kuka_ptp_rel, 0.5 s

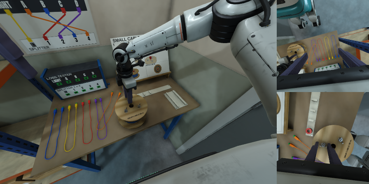R joints 115 11 -127 85 -60 64 138, 491 -62 114, 0 0 -100, -98 -18 0, 37. L joints 153 41 -120 96 -45 102 -133, 380 231 404, 0 0 -100, 0 100 0, 128. Torso joints 369. Base. Camera 148 -22 519, 67 -19 -72, -28 -96 0

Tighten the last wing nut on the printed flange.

R: PTP_REL {A1 -3.88, A2 2.57, A3 6.03, A4 0.10, A5 -5.94, A6 4.22, A7 -40.94}
R: GRIP(33.9)
